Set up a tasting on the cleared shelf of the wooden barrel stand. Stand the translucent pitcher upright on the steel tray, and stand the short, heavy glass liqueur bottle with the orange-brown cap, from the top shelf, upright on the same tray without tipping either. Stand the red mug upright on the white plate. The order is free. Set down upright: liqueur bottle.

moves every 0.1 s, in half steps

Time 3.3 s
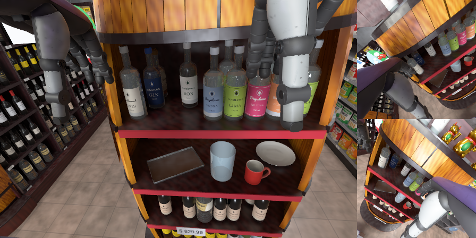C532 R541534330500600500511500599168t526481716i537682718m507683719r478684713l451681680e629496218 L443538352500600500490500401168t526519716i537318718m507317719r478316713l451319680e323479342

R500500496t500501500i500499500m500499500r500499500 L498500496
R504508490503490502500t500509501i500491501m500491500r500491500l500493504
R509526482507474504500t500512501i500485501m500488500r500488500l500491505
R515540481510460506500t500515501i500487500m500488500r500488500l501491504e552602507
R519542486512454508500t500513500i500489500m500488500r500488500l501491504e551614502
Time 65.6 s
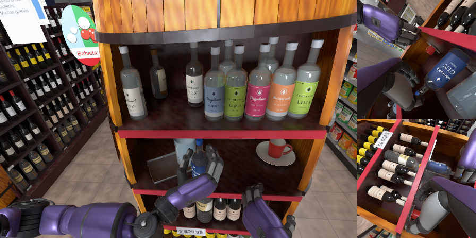C532 R584686360566538565430500572106t526516718i537648720m507647719r478649713l452652691e575655167 L512636395512474596401499513050t526457717i536380719m507380719r478379713l452376692e351652337

hold
L498498496
hold
hold
L501498498
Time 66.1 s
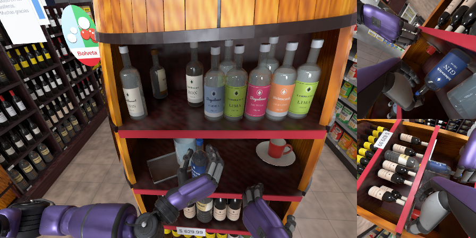C532 R584686360566538565430500572106t526516718i537648720m507647719r478649713l452652691e575655167 L512636394512473596401500513050t526456717i536380719m507380719r478379713l452376692e351652337

L500498500
hold
hold
hold
L489482481503508499500t500502500i500498500m500498500r500498500l500498500
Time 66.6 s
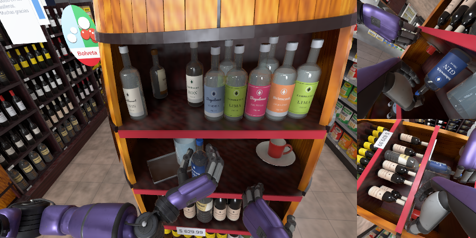C532 R584686360566538565430500572106t526516718i537648720m507647719r478649713l452652691e575655167 L512636395513473596401500513050t526457717i536380719m507380719r478379713l452376692e351652337

L475466465504518500500
L464450453504526500500e416456539
L457440449506530499500e405446541
L456430446507532497500e404442538
L458424447507528497500e412442534
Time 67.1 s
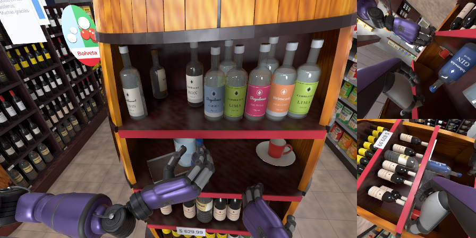C532 R584686360566537565430499572106t526516718i537648720m507647719r478649713l452652691e575654167 L504621381537470588408499539054t526458717i536378720m507378719r478377713l452374692e329642345

L465416459505520496500e437444531
L471412474504510498500
L478412490
L481410507501494498500e495448535
L483414527499486497500e511448535
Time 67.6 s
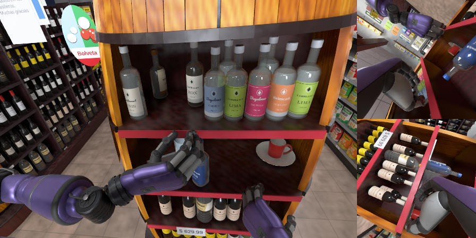C532 R584686360566537565430500572106t526516718i537648720m507647719r478649713l452652691e575655167 L497599379541469585410499543054t526458717i536378720m507378719r478377713l452374692e319626354

L485420545498480499500
L487426561498474499500
L486428570496470500500
L485428576496470500500e544458528
L485428579496470500500e544454528
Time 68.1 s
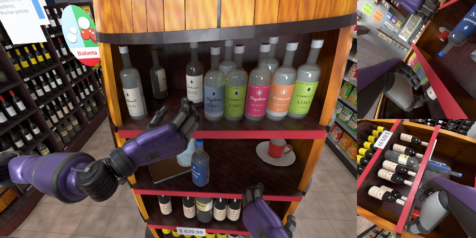C532 R584686360566537565430500572106t526516718i537648720m507647719r478649713l452652691e575655167 L491581398520473594402499520054t526458717i536378720m507378719r478377713l452374692e329614363

L484428580496468500500e548458526
L485428579495468497500e550460522
L488430578495470497500
L488428578497470498500
L484430580496470500500
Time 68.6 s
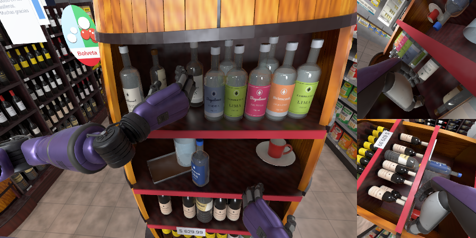C532 R584685360566537565430500572106t526516718i537648720m507647719r478649713l452652691e575655167 L485563421491477597400499491054t526458717i536378720m507378719r478377713l452374692e345602370

L483430582495470497500e548456514
L482434584495472497500e542454513
L482440584497474498500e534460510
L479454581498480499500e520472506
L477468578499486497500e505484503
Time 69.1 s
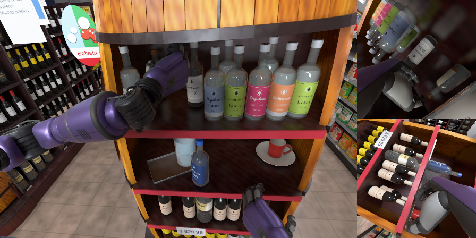C532 R584686360566537565430500572106t526516718i537648720m507647719r478649713l452652691e575655167 L479549444467483593406499466054t526458717i536378720m507378719r478377713l452374692e359590373

L479480563501490498500e498486503
L484490547500494500500e492496502
L492496523e490502501
hold
hold
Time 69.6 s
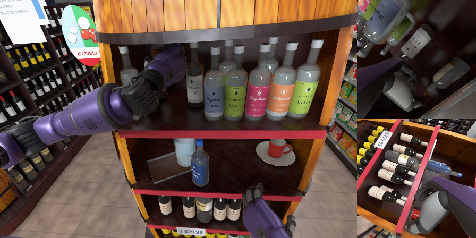C532 R584686360566537565430500572106t526516718i537648720m507647719r478649713l452652691e575655167 L476548453462483591408500462054t526458717i536378720m507378719r478377713l452374692e359587373

hold
L495500508
L490502522503500499500
L487506535503498499500
L485508538
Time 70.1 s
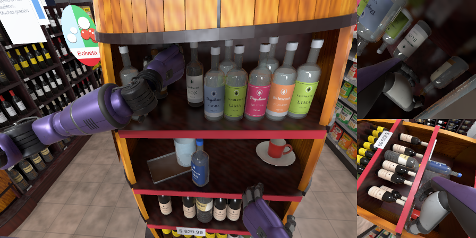C532 R584685360566538565430499572106t526516718i537648720m507647719r478649713l452652691e575655167 L473549459462482591408500461054t526458717i536378720m507378719r478377713l452374692e357588373

L485506538502498501500
L487504539
L489504536502500501500
L491504532502500501500t500497500i500505500m500504500r500504500l500504500e490498501
L494504525502500501500t500496500m500505500r500505500
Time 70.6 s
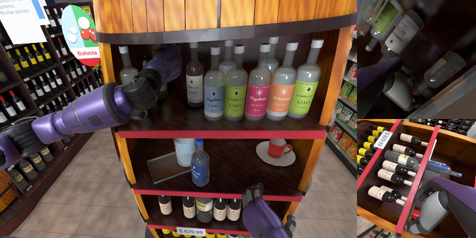C532 R584685360566537565430500572106t526516718i537648720m507647719r478649713l452652691e575654167 L470550470460481590409500459050t526457717i536381720m507381719r478380713l452376692e355588373

L495500518502500501500l500504500
L498500506t500501500m501500500
Lt501497500i500503500m500501500
Lt500498500i500501500
Lt501497500i500502500
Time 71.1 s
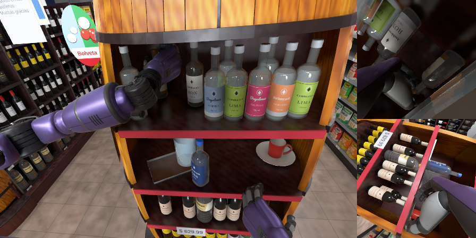C532 R584685360566537565430500572106t526516718i537648720m507647719r478649713l452652691e575654167 L470551472460480590409500459043t526453717i536385720m507384719r478382713l452379692e354588373

Lt501492499i500504499m500503500
Lt500500501i500499500m500500501
L500496496m500499500
Lt499504501
hold
hold
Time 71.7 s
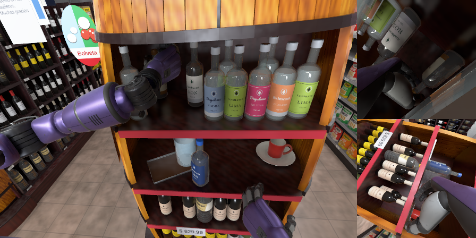C532 R584685360566537565430500572106t526516718i537648720m507647719r478649713l452652691e575655167 L470551472460481590409500459043t526453718i536384719m507383719r478382713l452379692e354588373

L500500496t500494500i500504500m500504500r500504500l500505499
L502500494500498500500t500486500i500512500m500512500r500512500l500513499
Lt500487500i500512500m500512500r500512500l500512500
Lt500499499i500501500m500499500r500506500l500505500
Lt501494497i500500499m500497499
